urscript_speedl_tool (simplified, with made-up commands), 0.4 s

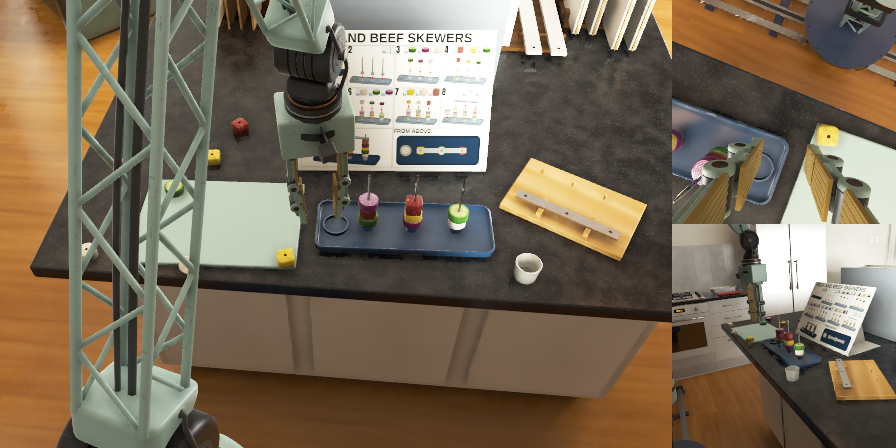R -36 874 786, 1 100 0, -99 1 -15, 52. Camera 1018, -1 76 65, 100 1 0

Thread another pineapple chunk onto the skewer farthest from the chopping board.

speedl(in_tool([0.024, 0.151, 0.107, 0.01, 0.01, -0.12]), a=5)
rq_move(180)
